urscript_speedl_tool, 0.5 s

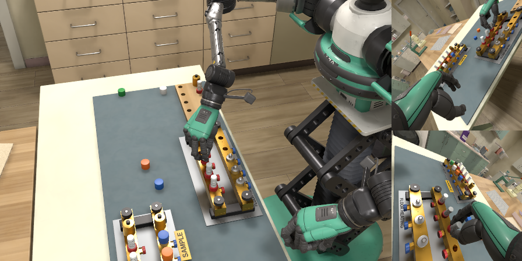R 22 851 898, 1 100 -5, -54 -4 -84, 7, tips 15 34 125, 25 55 126, 6 57 125, -10 42 56, -22 41 51. L 231 775 550, 0 100 1, 98 0 -20, 42, tips 15 -18 124, 24 -75 126, 6 -75 125, -9 -40 66, -21 -39 60. Base. Camera 945, 0 65 76, 100 0 0

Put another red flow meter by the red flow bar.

speedl(in_tool([-0.002, -0.002, 0.019, 0.00, 0.00, 0.00]), a=5) # right
rq_move(255) # right
set_thumb([0.000, 0.000, 0.000]) # right
set_index([0.000, 0.000, 0.000]) # right
set_middle([0.000, 0.000, 0.000]) # right
set_ring([0.000, 0.000, 0.000]) # right
set_little([0.000, 0.000, 0.000]) # right
speedl(in_tool([0.000, 0.000, 0.000, 0.00, 0.00, 0.00]), a=5) # left
rq_move(145) # left
set_thumb([0.000, 0.000, 0.000]) # left
set_index([0.000, 0.000, 0.000]) # left
set_middle([0.000, 0.000, 0.000]) # left
set_ring([0.000, 0.000, 0.000]) # left
set_little([0.000, 0.000, 0.000]) # left
set_base([0.000, 0.000, 0.000])
